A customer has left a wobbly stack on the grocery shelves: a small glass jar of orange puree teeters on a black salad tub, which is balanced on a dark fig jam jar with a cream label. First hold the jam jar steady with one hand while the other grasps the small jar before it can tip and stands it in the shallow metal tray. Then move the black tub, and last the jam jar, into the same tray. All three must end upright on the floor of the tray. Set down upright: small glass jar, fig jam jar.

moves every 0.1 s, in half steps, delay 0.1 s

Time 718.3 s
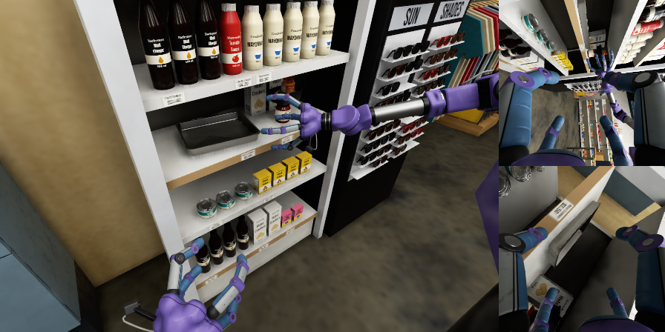C536 R519609466406518530489403522170t500405679i595500679m500595679r405500679 L479630330532511594447420527119t500570679i569500679m500431679r431500679

hold
L500500500
R500500500501502502500 L498502507501500498500
R509502503498512509500 L488512543508504491500
R519506507497524518500 L479522583514506485500
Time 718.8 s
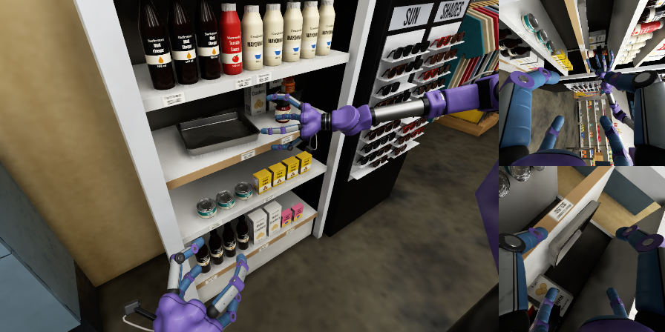C536 R520609466407517532490403522170t500405679i595500679m500595679r405500679 L478631331532510594446420526119t500570679i569500679m500431679r431500679

R524508510497532520500 L477526605516508483500
R525502507497534520500 L478528602516508483500
R523498506497532518500 L477532590512506484500
R523496508495532518500 L477538578508502485500
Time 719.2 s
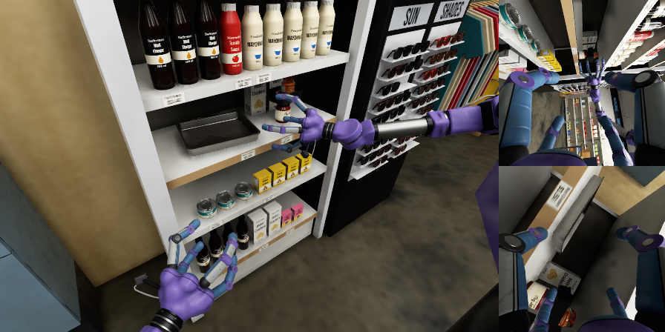C536 R525609469414505551509403524170t500405679i595500679m500595679r405500679 L474636352538493592438424520119t500570679i569500679m500431679r431500679

R523492508495534518500 L481536556504500486500
R521490508495534518500 L484534538503498489500
R519488509493534519500 L487524520
R517490509492534517500
